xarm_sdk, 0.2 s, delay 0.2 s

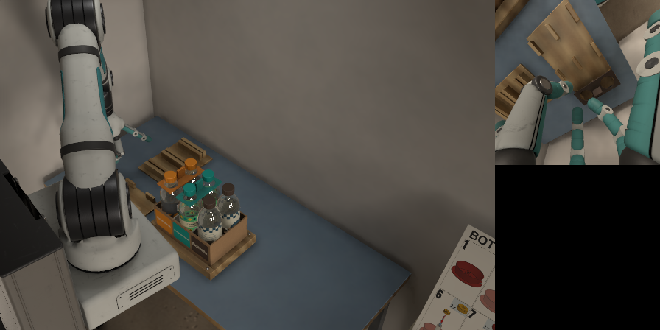R 308 488 150, -1 -1 -100, -15 99 -1, 32, tips 0 -24 147, 113 -36 129, 14 19 146, -14 19 146, -112 -36 130. Base. Camera -215 -757 1294, 47 57 -67, 78 -62 2
arm.set_servo_cartesian([308.3, 487.7, 149.5, -179.2, -0.4, -171.5])
arm.set_gripper_position(171)
arm.move_thumb(0.0, -24.0, 146.8)
arm.move_index(112.6, -36.4, 129.2)
arm.move_middle(14.2, 19.4, 146.5)
arm.move_ring(-13.9, 19.2, 146.5)
arm.move_little(-111.7, -36.4, 130.2)
base.move(0.0, 0.0, 0.0)

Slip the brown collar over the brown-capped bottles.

arm.set_servo_cartesian([283.7, 551.2, 98.7, -179.9, -0.2, -170.6])
arm.set_gripper_position(172)
arm.move_thumb(0.0, -23.5, 146.8)
arm.move_index(112.7, -36.4, 129.1)
arm.move_middle(14.5, 19.1, 146.7)
arm.move_ring(-13.7, 18.8, 147.0)
arm.move_little(-112.6, -36.8, 129.4)
